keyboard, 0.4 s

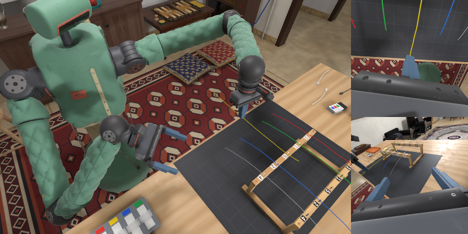R 3 550 318, 92 31 -23, -24 0 -97, 110. L 260 619 533, 6 99 -12, -89 0 -46, 0. Camera 1586, -1 76 65, 100 1 0

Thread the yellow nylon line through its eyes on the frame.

L> d40 r6 s44 i1 e2 j1
